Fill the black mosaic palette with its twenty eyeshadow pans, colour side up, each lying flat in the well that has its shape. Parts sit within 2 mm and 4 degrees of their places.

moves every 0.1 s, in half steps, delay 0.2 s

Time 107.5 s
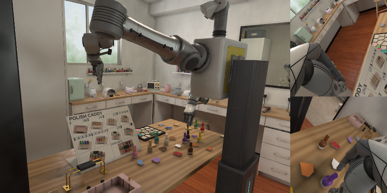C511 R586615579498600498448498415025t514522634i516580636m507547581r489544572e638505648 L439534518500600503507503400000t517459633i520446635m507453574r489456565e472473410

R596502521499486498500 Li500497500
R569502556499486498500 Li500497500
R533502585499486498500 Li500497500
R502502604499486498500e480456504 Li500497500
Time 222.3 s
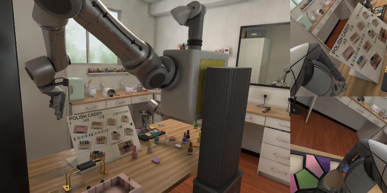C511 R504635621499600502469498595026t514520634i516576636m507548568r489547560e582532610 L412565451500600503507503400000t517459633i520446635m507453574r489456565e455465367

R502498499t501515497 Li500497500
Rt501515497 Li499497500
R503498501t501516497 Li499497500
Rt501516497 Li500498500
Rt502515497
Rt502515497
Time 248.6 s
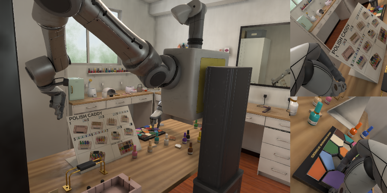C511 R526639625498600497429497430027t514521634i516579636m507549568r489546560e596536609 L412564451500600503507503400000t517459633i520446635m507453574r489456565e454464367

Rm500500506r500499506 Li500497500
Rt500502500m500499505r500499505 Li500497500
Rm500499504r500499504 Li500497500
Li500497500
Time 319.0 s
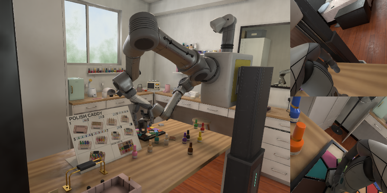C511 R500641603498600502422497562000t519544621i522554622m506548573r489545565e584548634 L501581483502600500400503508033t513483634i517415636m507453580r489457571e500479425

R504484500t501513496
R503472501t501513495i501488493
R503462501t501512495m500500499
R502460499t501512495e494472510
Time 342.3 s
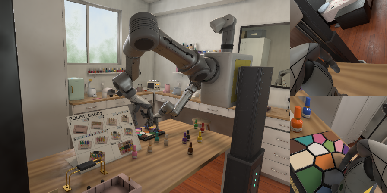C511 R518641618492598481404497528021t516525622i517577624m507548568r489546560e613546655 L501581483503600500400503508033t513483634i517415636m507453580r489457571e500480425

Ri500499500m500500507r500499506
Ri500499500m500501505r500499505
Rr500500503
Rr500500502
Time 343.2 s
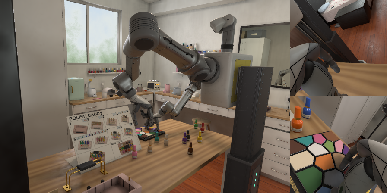C511 R518640617492598481404498528027t515520622i517579623m507547580r489544571e613546655 L501581483503600500400503508033t513483634i517415636m507453580r489457571e500480425

R528424519t498493505i499509506e519432531
R542422527t498493508i500507508e533424535
R553424535t498493506i500506506e546424534
R558432539t499496503e556430531
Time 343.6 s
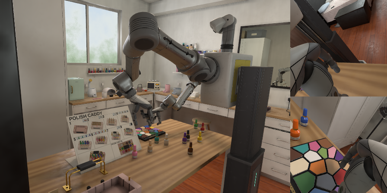C511 R522626620491598481404497528038t513514627i516588628m507547580r489544571e616535660 L501581483503600500400503508033t513483634i517415636m507453580r489457571e500480425

R557440537t500499501e555436525
R549454530
R536466524
R521482514
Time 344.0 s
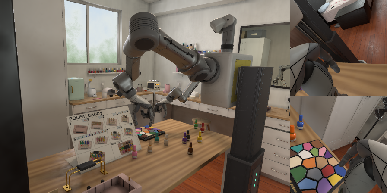C511 R534612628491598481404497528044t512509632i516592633m507547580r489544571e628521666 L501581483503600500400503508033t513483634i517415636m507453580r489457571e500480425

hold
hold
hold
hold
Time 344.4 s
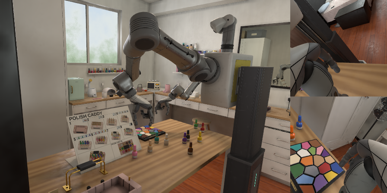C511 R537609630492598481404497528044t512509632i516592633m507547580r489544571e634516668 L501581483503600500400503508033t513483634i517415636m507453580r489457571e500480425

R504498500
hold
hold
hold
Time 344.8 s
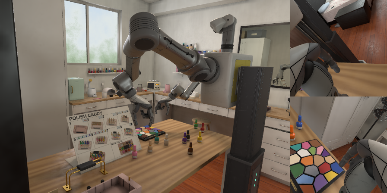C511 R537609630492598481404497528044t512509632i516592633m507547580r489544571e634516668 L501581483503600500400503508033t513483634i517415636m507453580r489457571e500480425

hold
hold
hold
hold
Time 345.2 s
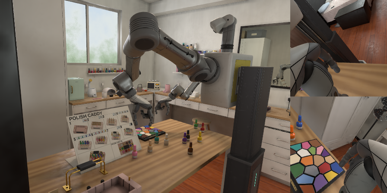C511 R537609630492598481404497528044t512509632i516592633m507547580r489544571e634516668 L501581483503600500400503508033t513483634i517415636m507453580r489457571e500480425

done
